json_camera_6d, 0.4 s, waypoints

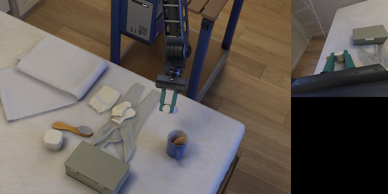R 77 43 1686, -20 97 -12, -97 -18 16, 28. Camera 1548, 7 -63 -77
{"arm": {"position": [0.077, 0.043, 1.686], "rotation": [-0.136, -0.144, -0.980, -0.971, -0.178, 0.161], "gripper": 0.028}}

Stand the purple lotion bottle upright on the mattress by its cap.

{"arm": {"position": [0.215, 0.021, 1.732], "rotation": [0.044, -0.606, -0.794, -0.981, -0.178, 0.082], "gripper": 0.000}}
